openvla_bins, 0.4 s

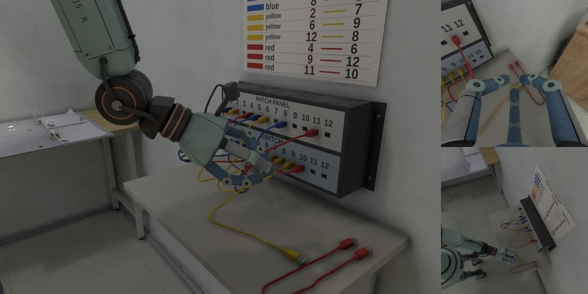R 70 36 549, 86 46 23, -24 76 -61, 21, tips 0 -19 147, 16 9 146, -16 9 146. Base. Camera 414, -3 -94 -34

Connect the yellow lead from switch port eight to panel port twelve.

133 173 138 176 200 167 39 128 128 128 128 128 128 128 128 128 128 128 128
